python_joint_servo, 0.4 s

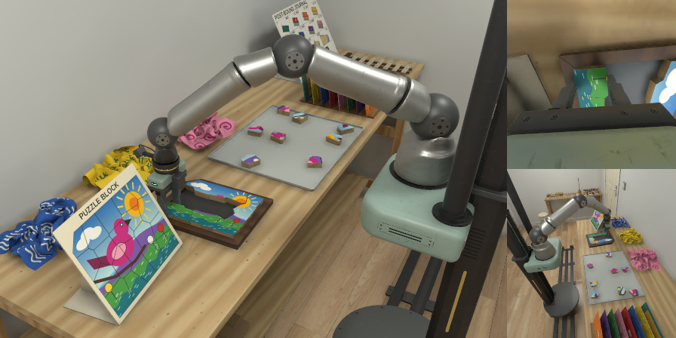R joints -28 62 8 66 -9 53 33, 602 348 830, 0 0 -100, 7 -100 0, 50. Torso joints 541. Base. Camera -132 1209 1651, 41 -74 -53, -87 -49 1
arm.servo_j([-0.480, 1.077, 0.140, 1.145, -0.154, 0.932, 0.570])
arm.gripper.move(0.050)
torso.move(0.541)
base.move(0.000, 0.000, 0.000)

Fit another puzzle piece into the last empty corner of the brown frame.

arm.gripper.move(0.065)
